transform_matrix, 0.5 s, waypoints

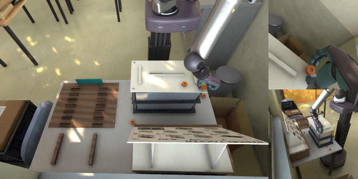R 415 189 258, 0 0 -100, -11 99 0, 33, tips 15 23 124, 24 71 125, 7 71 125, -10 40 66, -22 39 59. Base. Camera 887 -115 917, -57 -7 -82, -3 100 -6
matrix: -0.994 -0.112 -0.002 0.415 -0.112 0.994 -0.002 0.189 0.002 -0.002 -1.000 0.258; gripper: 0.033; thumb: 0.015 0.023 0.124; index: 0.024 0.071 0.125; middle: 0.007 0.071 0.125; ring: -0.010 0.040 0.066; little: -0.022 0.039 0.059
base: 0.000 0.000 0.000

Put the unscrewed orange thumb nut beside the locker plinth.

matrix: -0.487 0.873 0.000 0.415 0.873 0.487 0.000 0.188 0.000 0.000 -1.000 0.259; ring: -0.010 0.040 0.065
